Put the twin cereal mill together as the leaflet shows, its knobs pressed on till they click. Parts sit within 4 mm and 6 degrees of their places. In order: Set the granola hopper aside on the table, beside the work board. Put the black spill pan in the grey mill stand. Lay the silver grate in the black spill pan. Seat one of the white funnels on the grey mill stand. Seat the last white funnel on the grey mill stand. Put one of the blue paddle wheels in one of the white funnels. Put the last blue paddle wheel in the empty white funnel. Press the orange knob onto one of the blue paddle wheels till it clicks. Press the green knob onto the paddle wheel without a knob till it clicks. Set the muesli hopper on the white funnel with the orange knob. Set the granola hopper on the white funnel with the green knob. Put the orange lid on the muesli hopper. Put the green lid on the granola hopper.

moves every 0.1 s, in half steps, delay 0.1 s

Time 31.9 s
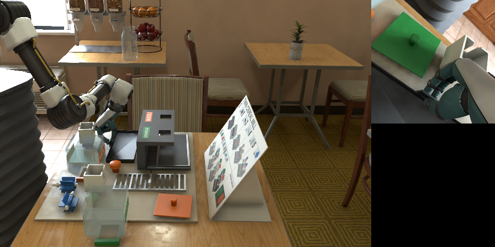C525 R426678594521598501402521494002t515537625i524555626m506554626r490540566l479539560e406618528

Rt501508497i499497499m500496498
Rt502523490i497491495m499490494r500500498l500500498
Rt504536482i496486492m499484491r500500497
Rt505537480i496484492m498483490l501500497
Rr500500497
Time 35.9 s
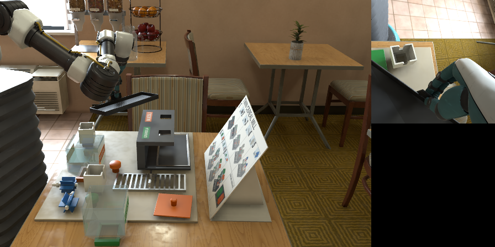C525 R435631605520595475431531565000t515539624i521553625m506552625r490543556l478541551e436590525

R552480536501540496500
R552480536501540496500
R554480535501540496500
R554480535501540496500
R553480533499540496500
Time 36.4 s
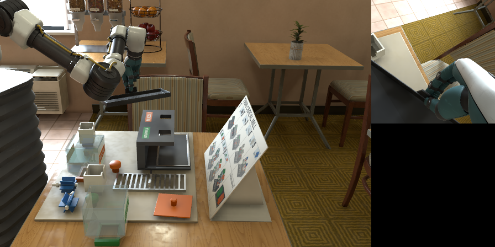C525 R449627613512595470459532585000t515539624i521553625m506552625r490543556l478541551e434594535

R554480531499540496500
R557484526501540497500
R560488516503540497500
R562492503503540497500
R563494494503540497500
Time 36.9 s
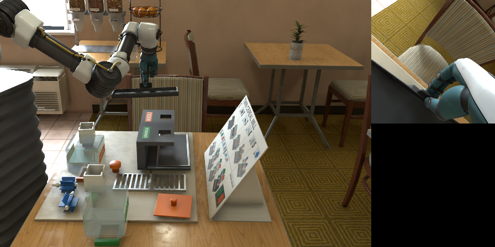C525 R464624619502595469492531595000t515539624i521553625m506552625r490543556l478541551e434594543

R563498488503540497500
R564502483505540496500
R565504479505540496500
R563506475505540496500t502535481i499486493m498482488
R561506474506540498500
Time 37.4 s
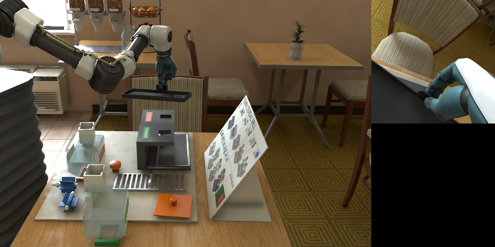C525 R481626615493596474527527593000t515539624i522553625m506552624r490543556l478541551e438589538

R560506472506538498500i499487494
R560506472506538498500i498489495
R560506472505540496500i497490496
R560506472505540496500i497492497m498481488
R558506472504540499500
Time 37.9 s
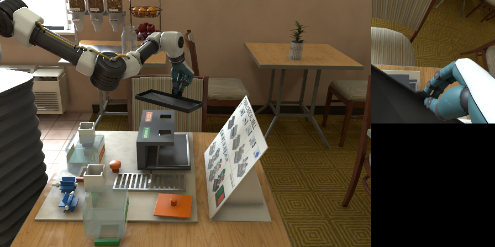C525 R497628608487598483558522579000t515539624i524554625m506553625r490543556l478541551e440585534

R558506472504540499500i497489495
R559506474506540498500
R558506472506540498500
R558506471506540498500
R560506472505540496500
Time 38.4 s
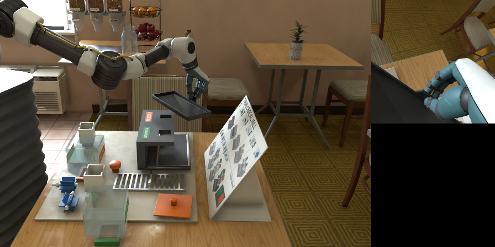C525 R513631601483598493582518554000t515539624i523553625m506553625r490543556l478541551e440585538

R560508472505540496500
R557514469504540499500
R551522464504540499500
R538538462504538499500
R526554456502540499500
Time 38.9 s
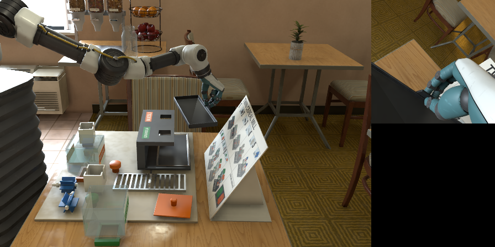C525 R528638593484599504596515523000t515539624i523553625m506553625r490543556l478541551e439585548

R503574453500538500500
R484588451500534500500
R454592462498522501500
R432580478499508503500
R414564495497496505500
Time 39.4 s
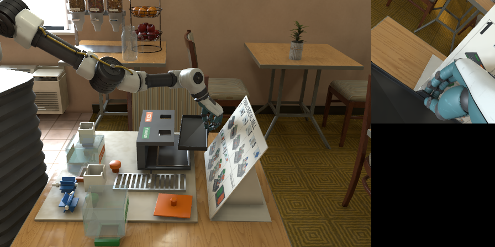C525 R522660584484598507599516500000t515539624i523553625m506553625r490543556l478541551e434595542

R411548506497488505500
R424532512497486505500
R447518511497488505500
R473506507
hold
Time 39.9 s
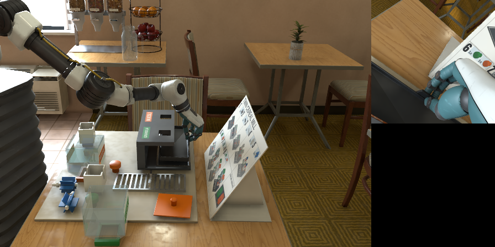C525 R507669586480598503598519508000t515539624i523553625m506553625r490543556l478541551e429600531

R496496501
hold
hold
R498498501499498504500
R499504503499498509500
R499506504499498509500
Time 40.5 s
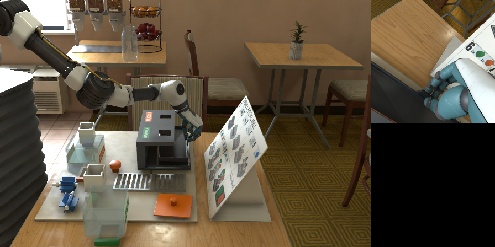C525 R507669586478598503597521509000t515539624i523553625m506553625r490543556l478541551e429600533

R497508505498498507500
R498514501
R497518499
R496514499
hold
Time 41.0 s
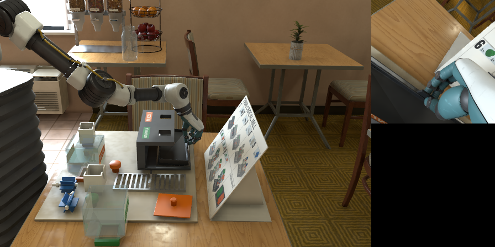C525 R507674586474597502596525510000t515539624i523553625m506553625r490543556l478541551e429601539

hold
hold
hold
R497494499
R497492497
hold
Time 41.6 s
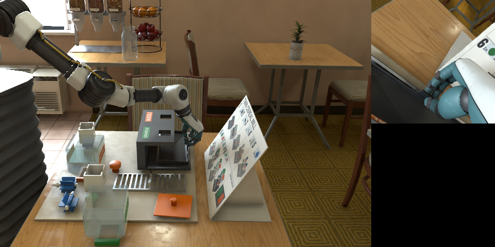C525 R507674587475597502596525510000t515539624i523554625m506552624r490543556l478541551e428602539

R495494497501500502500
hold
hold
R499496498500502500500
R500498500
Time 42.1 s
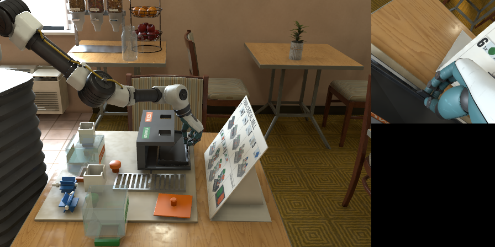C525 R506674586474597502596526510000t515539624i523553625m506553625r490543556l478541551e429601539

R499498498498502501500
R497496499
hold
hold
Rt500518492i499494498m499490494
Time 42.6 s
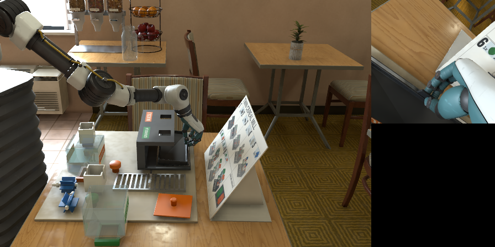C525 R507675586474597502596526508000t515539624i523554625m506552624r490543556l478541551e429601540

Rt499500500i500499500m500499500
Rt500498500i500502500m500502500
R497496499t500497500i500504500m500505500
Rt500492499i501512500m500512500r500499502l500499501
Rt499491499i500510500r500496503l501497503
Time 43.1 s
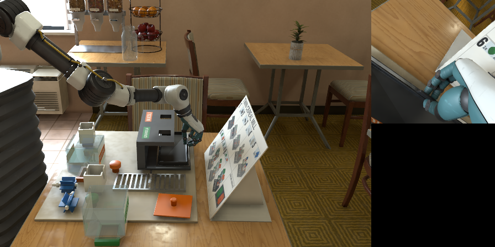C525 R507675586474596502596526508009t515534624i524559625m506558624r490543556l478541551e429601540

Rt500493500r500499505l501498505
Rt500498501r500499504
R498486501i500500501r500500507l500500502
R498472501r500499505l500500502
R502456499t500499500i500501500m500501500r500500504
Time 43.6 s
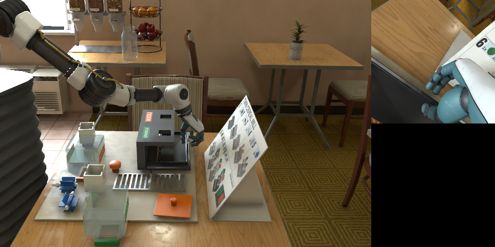C525 R507673586474596502596526508022t515528625i524565626m506565625r490540564l478539556e429601539

R501444497t500499500
R504442499i500501500l500500502
R502452499
R500466500
Rl501500501
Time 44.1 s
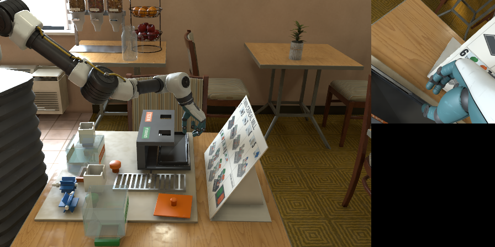C525 R508661586474597502596526509024t515527625i524566626m506566625r490540566l478539559e433596533

hold
hold
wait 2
R498496501
hold
hold
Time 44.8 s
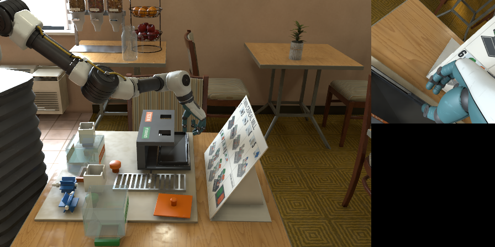C525 R508661586474596502596526508024t515527625i524566626m506566625r490540566l479539559e433596533

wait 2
B500500498
B500500496
B500500494
B500500493
B500500491
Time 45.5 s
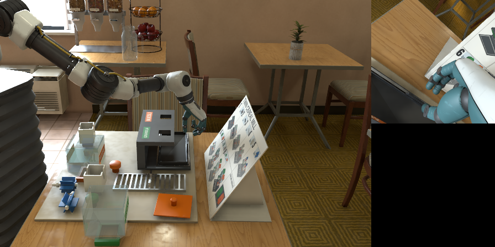C525 R509661584474596502596526507024t515527625i524566626m506566625r490540566l479539559e433596531

R496496501 B500500489
B500500487
B500500485
R497496499 B500500484
B500500483
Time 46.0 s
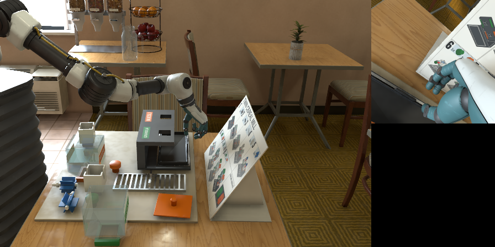C525 R510661576474596503596526503024t515527625i524566626m506566625r490540566l479539559e431596526

B501500483
B501500482
B500500482
B500500482
B500500482
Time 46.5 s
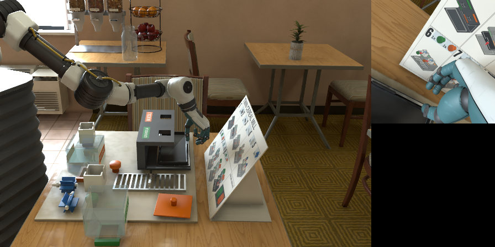C525 R511661564474596505596526497024t515527625i524566626m506566625r490540566l479539559e430596520

B500500482
B500500482
B501500483
B501500484
B500500486
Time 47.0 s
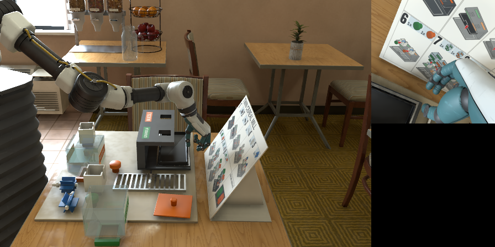C525 R511661552475596507596526491024t515527625i524566626m506566625r490540566l479539559e428596513

B500500488
B500500489
B500500490
B500500492
B500500494
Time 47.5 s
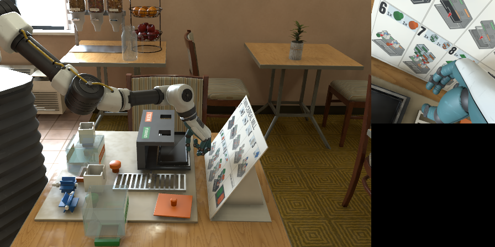C525 R511661545475596508596526487024t515527625i524566626m506566625r490540566l479539559e426596509

B500500496
hold
hold
B500500499
hold
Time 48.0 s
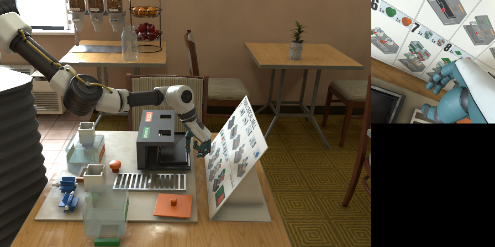C525 R511661543475596508596526486024t515527625i524566626m506566625r490540566l479539559e426596508

B500500498
B500500498
B500500497
B500500496
B500500495
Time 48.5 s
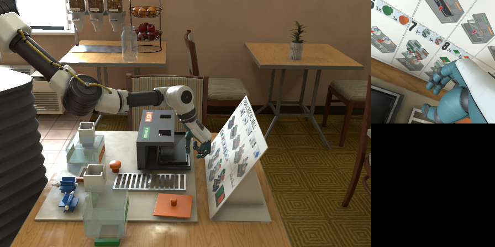C525 R511661541475596508595526485024t515527625i524566626m506566625r490540566l479539559e425596507

B500500495
B500500495
B500500494
B500500493
B500500493
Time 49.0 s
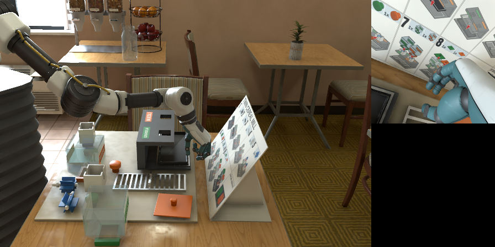C525 R511661537475596509595526483024t515527625i524566626m506566625r490540566l479539559e424596505

B500500493
B500500492
B501500491
B501500491
B500500492
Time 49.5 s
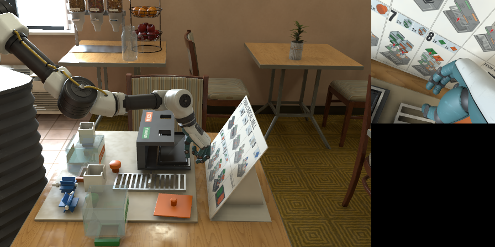C525 R510661532475596509595526480024t515527625i524566626m506566625r490540566l479539559e423596503

B500500492
B500500491
B500500490
B500500490
B500500491
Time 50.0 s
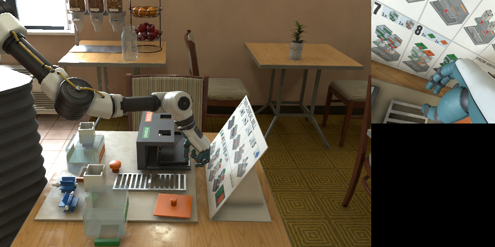C525 R510661526476596510594526477024t515527625i524566626m506566625r490540566l479539559e421596499

B500500491
B500500491
hold
hold
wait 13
B498501497
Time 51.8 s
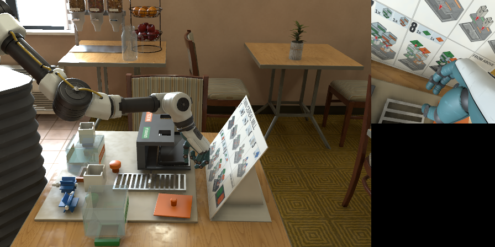C525 R509661525476596510594526477024t515527625i524566626m506566625r490540566l479539559e421596499

B491504487
B483507475
B481508473
B488505484
B496499489
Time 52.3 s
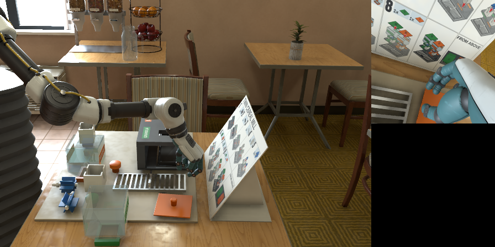C525 R500661508477597512592526470024t515527625i524566626m506566625r490540566l479539559e410595488

B498493481
B497491473
B497493478
hold
hold
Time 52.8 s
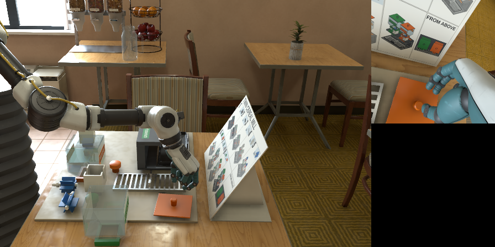C525 R500662492477596514589526464024t515527625i524566626m506566625r490540566l479539559e407596479

hold
hold
hold
hold
hold
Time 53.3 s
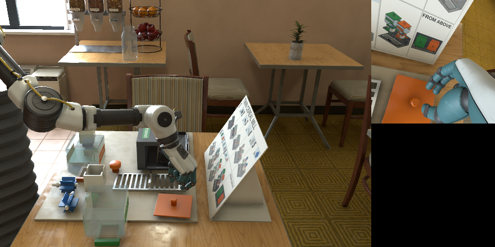C525 R499661493477597513590526464024t515527625i524566626m506566625r490540566l479539559e407596479

hold
hold
hold
R482496516501494496500
R466498532501488489500
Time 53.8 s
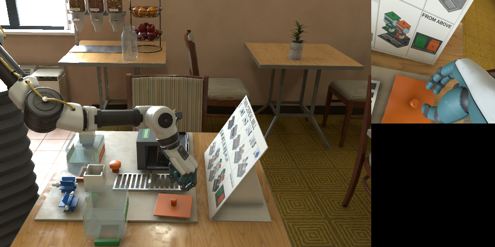C525 R498661493478597513590526464024t515527625i524566626m506566625r490540566l479539559e406595478

R447500549503480484500
R437500559505474482500
R429502567504472480500
R428502570504472480500
R433502564505474482500
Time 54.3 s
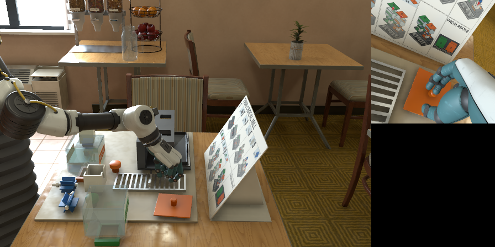C525 R485662507490599512598512484024t515527625i524566626m506566625r490540566l479539559e395594464

R441502557505476484500
R456502544504482488500
R468500531503486491500
R485498518
hold
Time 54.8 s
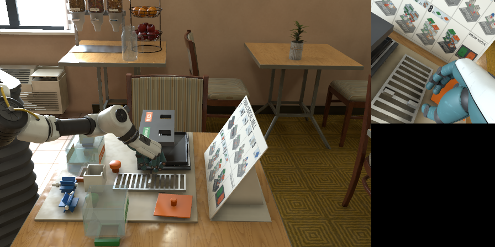C525 R473663519500599514600500501024t515527625i524566626m506566625r490540566l479539559e388596460

R499498503
hold
R499502503
R501520504
R501542504
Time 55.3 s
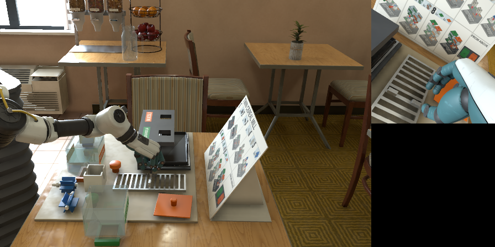C525 R473664519500599514600500501024t515527625i524566626m506566625r490540566l479539559e387598462

R500558506
R498560507
R498552507
R499538504
R499518504
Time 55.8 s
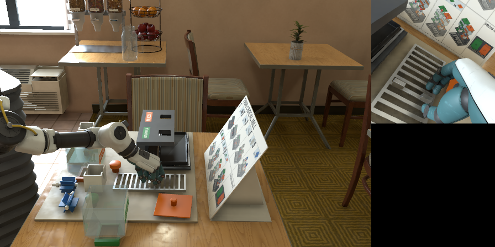C525 R473678520500599514600500501024t515527625i524566626m506566625r490540566l479539559e381610472

hold
hold
Rt500506500i500494500m500496501
hold
Ri500494500m500495500
Rt500505500i500494500m500494500
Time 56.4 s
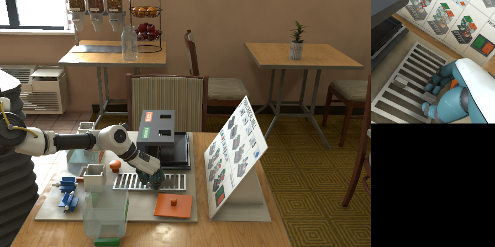C525 R473679520500599514600500501015t515532625i524561626m506563626r490540566l479539559e381611473

Rt500505500i500494500m500494500
Rt500505500i500494500m500495500
Rt500505500m500494500
Rt500502499m500499499
Rt501511496i498494497m500496497r500500499l500500499
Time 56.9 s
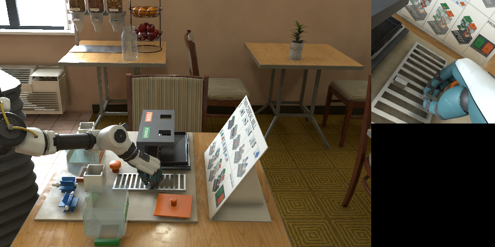C525 R473679520500599514600500501005t515536625i524556626m506556626r490540566l479539559e381611473

Rt502520492i497490496m499492495r500500497l500500497
Rt503526489i497487494m499489494
Rt503524490r500500497l501500497
Rr500500497l501501498
Rl501501498
Rr500500497l500500498
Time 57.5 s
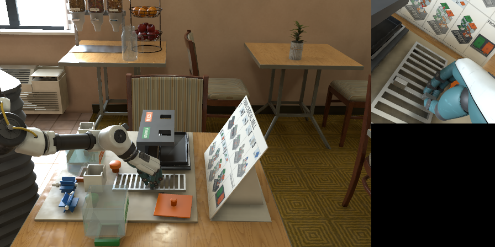C525 R473679520500599514600500501002t515537624i524555626m506555625r491540561l479540555e381611473

hold
Rt503524490r499500497l500500498
R501496502
hold
Rm499490495r500501498l500501499
R500496500
hold
Rr500502499l500501499
R501484502498498501500
R503460503
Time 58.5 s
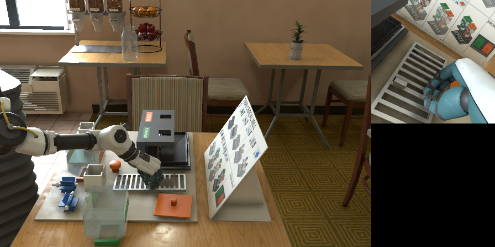C525 R473679520500599514600500501002t515537624i524554625m506555625r490542556l478541551e381610473

R519442506500488500500
R540438512503476501500
R554448516501466502500
R551462521500464500500
R542476524500466500500
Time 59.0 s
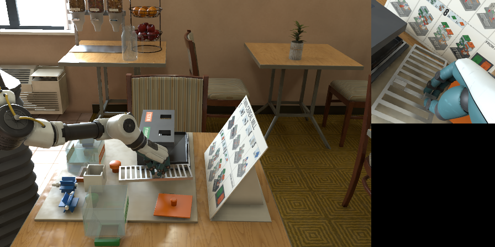C525 R482667522497599514598501519002t515537624i524554625m506555625r490543556l478541551e392602470

R532484527500468500500
R526486529500468500500
R523490530500466500500
R523492530500466500500
R521494533500466500500
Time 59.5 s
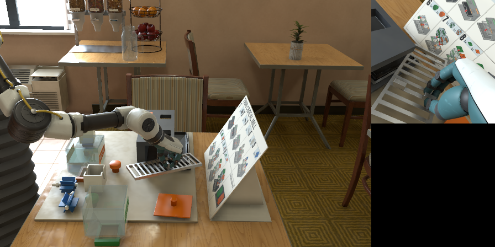C525 R490665529493599512588501547002t515537624i524554625m506555625r490543556l478541551e400603480

R518492534502468499500
R515494533502468499500
R515494533500468500500
R516494535499468498500
R515494533499468498500
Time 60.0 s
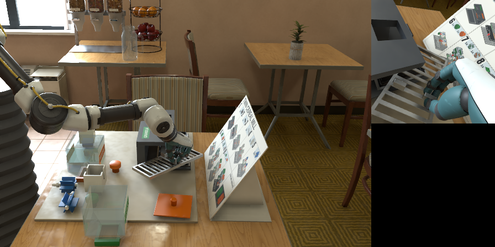C525 R495664537489599510571501570002t515537624i524554625m506555625r490543556l478541551e409602494

R515496533500468500500
R514494529500470500500
R510492524500478500500
R503492516500486500500
hold
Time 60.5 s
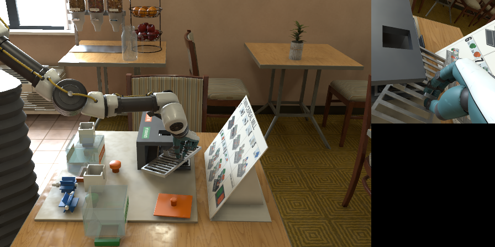C525 R499664545487599507553501585002t515537624i524554625m506555625r490543556l478541551e418595510

hold
hold
R496494499
hold
hold
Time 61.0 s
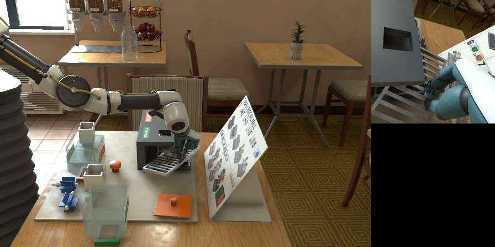C525 R499664545487599507551501586002t515537624i524554625m506555625r490543556l478541551e418595511

R496492499e503506495
Re501514491
R496494499500498500500e500520487
R496492499m499491496e499522485
Re499524484
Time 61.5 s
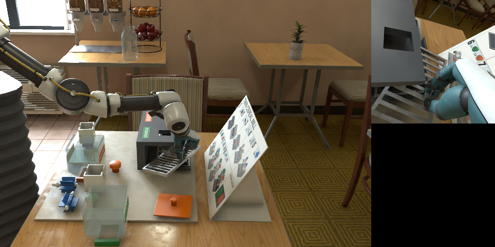C525 R499664545487599507551501586002t515537624i524554625m506555625r490543556l478541551e418600508

Re500526481
R496492501e500530481
Re502532480
Re503534478
Re503534478
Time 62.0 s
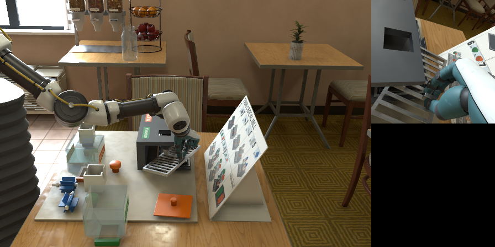C525 R499664545487599507551501586002t515537624i524555625m506555625r490543556l478541551e417608503

Re505534477
R497490499e506532479
Re508532479
Re508532479
Re508532480
